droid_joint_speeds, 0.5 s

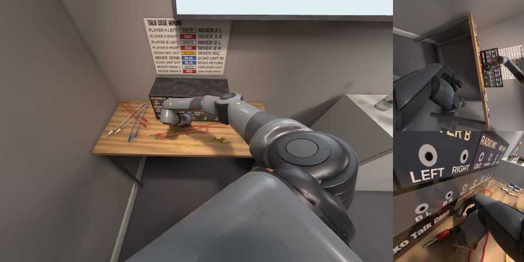R joints 60 35 -77 51 -141 79 -29, 659 -284 828, 39 -6 -92, -20 -98 -2, 12, tips 17 26 108, 26 66 109, 6 44 75, -13 40 66. L joints -53 24 -25 74 -28 68 129, 85 146 786, 21 -96 19, -87 -9 49, 24, tips 16 -27 124, 25 -67 125, 6 -67 125, -14 -67 121. Torso joints 742. Base. Head -32 52. Camera 113 -40 1489, 52 -33 -79, -54 -84 0

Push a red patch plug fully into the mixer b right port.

[0.01, -0.12, 0.02, -0.19, 0.00, -0.01, 0.00, 0.87, 0.000, 0.000, 0.000, 0.000, 0.000, 0.000, 0.000, 0.000, 0.000, 0.000, 0.000, 0.000, 0.00, 0.00, 0.00, 0.00, 0.00, 0.00, 0.00, 0.75, 0.000, 0.000, 0.000, 0.000, 0.000, 0.000, 0.000, 0.000, 0.000, 0.000, 0.000, 0.000, 0.000, 0.000, 0.000, 0.000, 0.00, 0.00]
